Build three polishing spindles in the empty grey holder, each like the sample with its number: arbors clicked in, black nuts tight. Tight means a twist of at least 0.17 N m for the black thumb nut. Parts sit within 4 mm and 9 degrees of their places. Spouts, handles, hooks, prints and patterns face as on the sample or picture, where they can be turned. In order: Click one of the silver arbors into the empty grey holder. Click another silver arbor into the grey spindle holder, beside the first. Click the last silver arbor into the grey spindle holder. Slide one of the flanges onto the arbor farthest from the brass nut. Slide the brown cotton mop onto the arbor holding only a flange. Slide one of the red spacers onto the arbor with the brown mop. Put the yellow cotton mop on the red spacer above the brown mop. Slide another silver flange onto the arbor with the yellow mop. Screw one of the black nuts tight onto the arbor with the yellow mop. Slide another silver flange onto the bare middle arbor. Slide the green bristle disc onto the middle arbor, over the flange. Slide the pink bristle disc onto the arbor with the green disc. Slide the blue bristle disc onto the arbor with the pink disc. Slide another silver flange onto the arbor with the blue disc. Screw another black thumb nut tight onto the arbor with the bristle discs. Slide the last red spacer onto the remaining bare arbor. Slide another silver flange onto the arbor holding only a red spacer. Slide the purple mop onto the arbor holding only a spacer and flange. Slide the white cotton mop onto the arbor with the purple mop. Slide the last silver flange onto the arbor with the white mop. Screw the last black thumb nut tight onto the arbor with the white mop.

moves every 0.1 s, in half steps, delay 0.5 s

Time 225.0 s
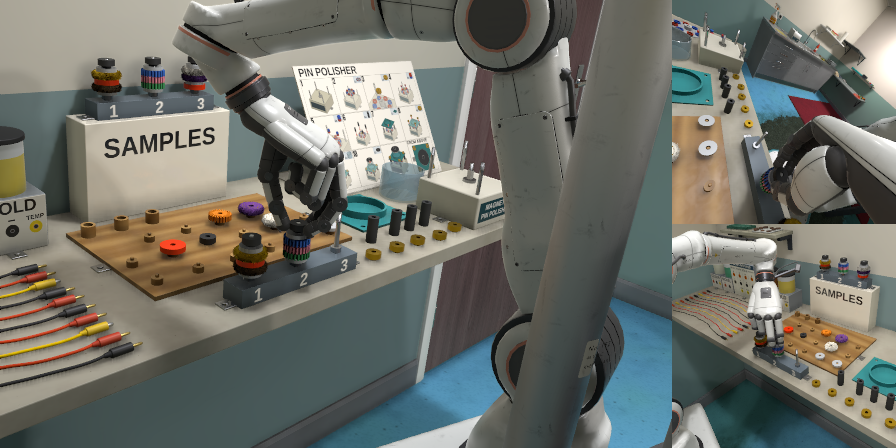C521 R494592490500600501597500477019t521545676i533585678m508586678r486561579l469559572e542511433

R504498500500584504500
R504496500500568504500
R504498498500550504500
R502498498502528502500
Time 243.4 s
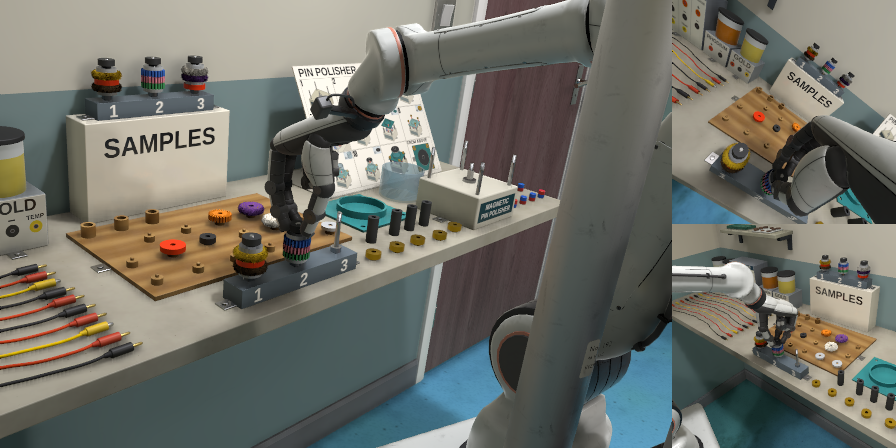C521 R494591490499600500436499577015t520546676i534581678m507585679r486560580l469559572e588509393

R502500498498568498500
R500500498498576496500
R500500500498588496500
R500500500498598498500t506533487m500477488
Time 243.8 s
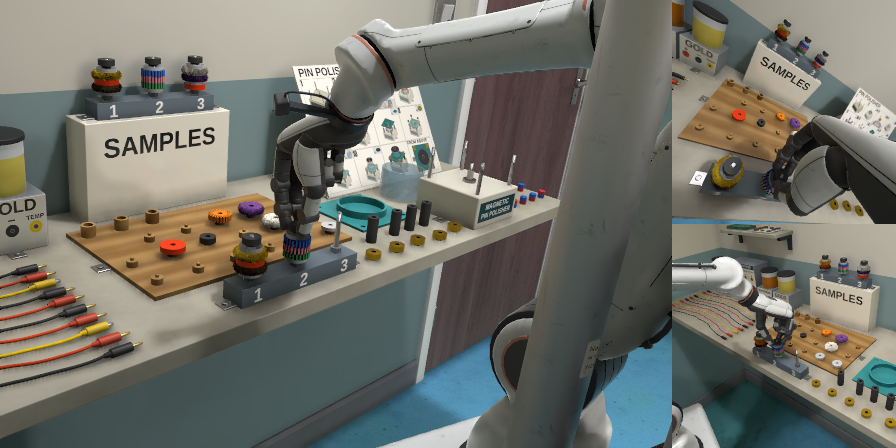C521 R494591490499600501464499593015t520546676i534581678m507585679r486561579l469559572e589508397

R500498500498608498500
R500498500496610498500
R500498500496610498500
R502498500496612500500
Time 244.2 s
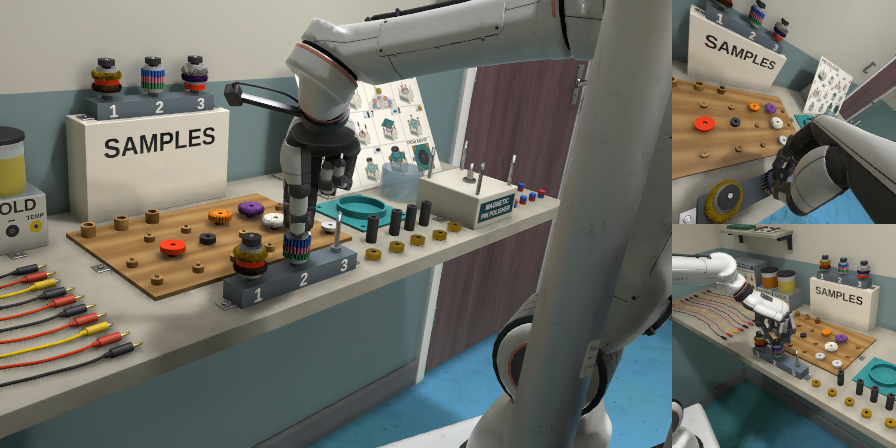C521 R494592490499600501516499599015t521547676i534581678m507585679r486561579l469559572e579505407

R502498498496612500500
R502498498498612500500
R500498498498612502500t508529489i497488495m499477488
R502498498498610504500t508525492i497489496m500479490
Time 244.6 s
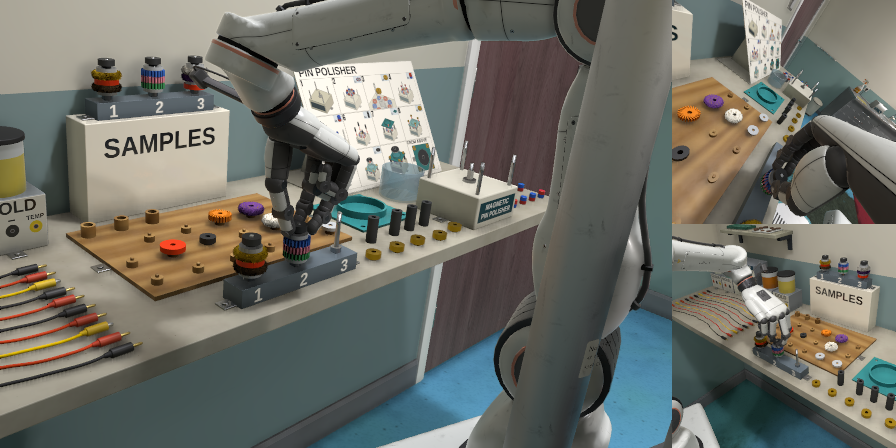C521 R494592490499600502582500557015t520546676i534581678m508585679r486561579l469559572e556506420

R502498498498606504500t509529490i497487495m499477488
R500498498498600504500t511533488i496486495m498474487
R500498498498594504500i496486494m498474486
R500498498500592504500
